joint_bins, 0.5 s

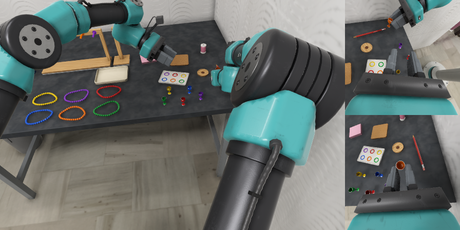R joints -5 56 72 69 9 83, 847 -99 904, 74 42 -53, 48 -88 -2, 17. L joints -3 60 49 43 71 80, 803 77 975, 4 -87 -49, -100 -4 0, 28. Camera 168 -217 1431, 61 29 -74, 37 -93 -6

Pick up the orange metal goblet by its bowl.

125 131 117 79 187 136 43 127 129 129 128 126 127 75
